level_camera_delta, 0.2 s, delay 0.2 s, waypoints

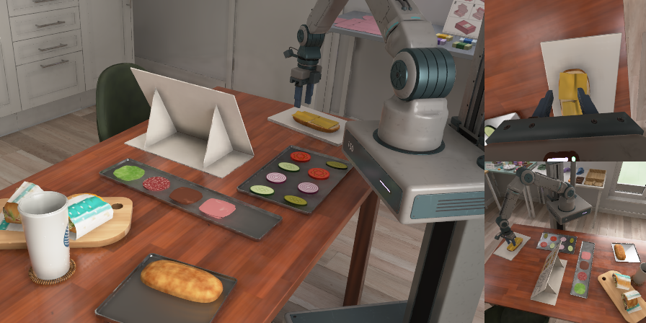R 237 630 1710, -1 100 0, 68 1 74, 48. Base. Camera 717, 2 45 89, 100 -5 0

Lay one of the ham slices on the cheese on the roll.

R486498400499500500497 B500500500
